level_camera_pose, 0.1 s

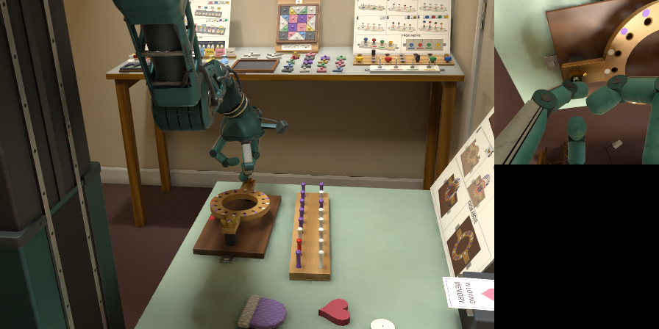R -30 523 1145, 0 100 -2, -77 -1 -64, 14, tips 0 7 149, 17 10 113, -17 10 113. Base. Camera 595, -2 40 92, 100 5 0
R493631536500600498423499436014t500500500i500500500m500500500 B500500500

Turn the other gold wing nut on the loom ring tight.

R495631540500600500423500436003t500495503
